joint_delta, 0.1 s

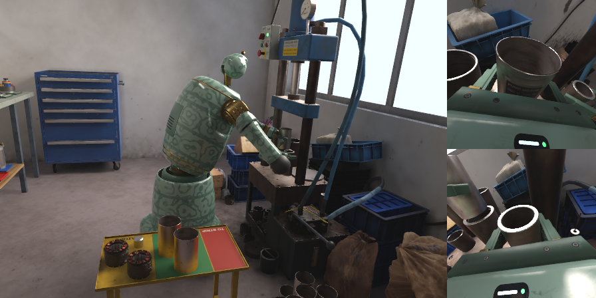R joints 64 37 -80 116 -17 -71 -73, 630 -79 617, 94 27 -20, 27 -96 -1, 63. L joints 78 45 -71 111 11 -34 -110, 701 89 686, 78 -56 -27, -58 -81 0, 84. Torso joints 37. Base. Camera -397 -1532 1141, 36 89 -28, 93 -36 5

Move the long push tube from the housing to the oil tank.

R499542482476439576529490 L491499503498490501503490 B500500500
